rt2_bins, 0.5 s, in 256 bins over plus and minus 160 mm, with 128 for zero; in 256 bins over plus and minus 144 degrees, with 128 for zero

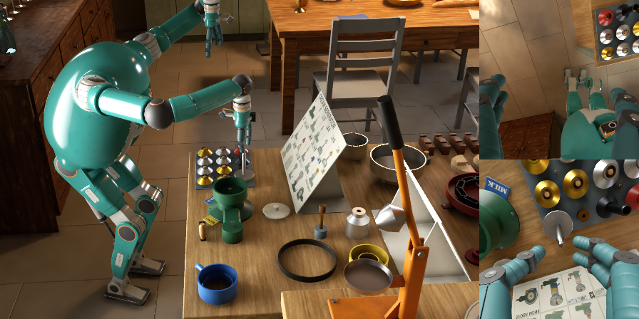R 586 -149 903, 0 6 -100, -3 100 6, 34, tips 0 -26 145, 12 25 146, -12 25 146. L 375 229 1114, 0 0 -100, 0 -100 0, 126, tips 0 75 145, 12 -74 147, -12 -74 147. Base. Camera 997 -1829 1871, -21 83 -51, 97 24 -2

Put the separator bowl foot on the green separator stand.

0 128 128 104 128 128 128 201 128 131 128 128 124 128 128 124 129 128 128 128 128 128 128 0 128 128 128 128 128 128 128 128 128 128 128 128
